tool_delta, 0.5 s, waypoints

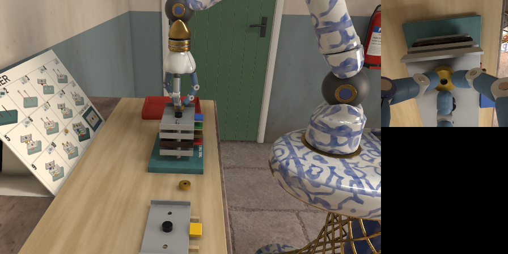R -26 323 805, 0 100 0, 79 0 -62, 16, tips 0 -15 144, 14 9 145, -14 8 145. Base. Camera 487, 1 45 89, 100 -2 0

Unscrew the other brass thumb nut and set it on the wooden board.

R500499498500500634516t500491503i507503502m492504502 B500500500
